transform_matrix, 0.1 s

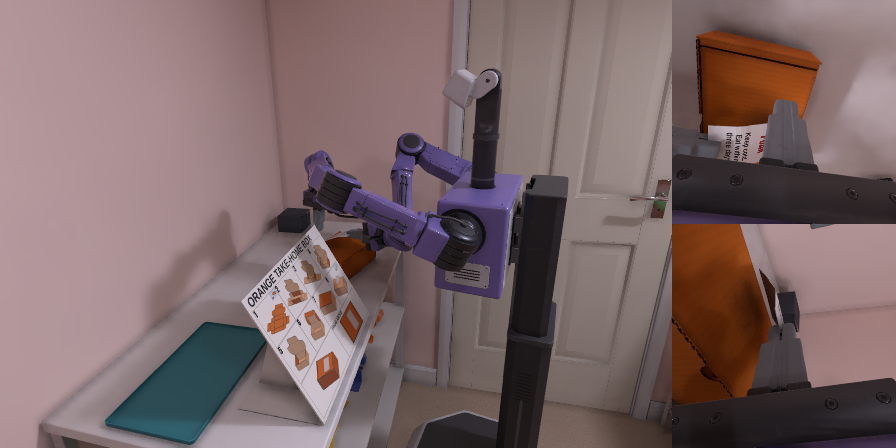R 472 -56 134, 96 -24 -17, 17 -4 99, 0. L 553 23 176, 7 -1 -100, 100 -4 7, 0. Base. Camera -133 1180 671, 45 -83 -34, -89 -46 -4
right matrix: 0.245 0.167 0.955 0.472 0.969 -0.037 -0.242 -0.056 -0.005 0.985 -0.171 0.134; gripper: 0.000
left matrix: 0.040 0.997 0.069 0.553 0.999 -0.039 -0.012 0.023 -0.009 0.070 -0.998 0.176; gripper: 0.000
base: 0.000 0.000 0.000

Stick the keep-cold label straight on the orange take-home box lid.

right matrix: 0.244 0.167 0.955 0.471 0.970 -0.037 -0.242 -0.056 -0.005 0.985 -0.171 0.117
left matrix: 0.058 0.997 0.050 0.557 0.998 -0.058 -0.004 -0.009 -0.002 0.050 -0.999 0.160
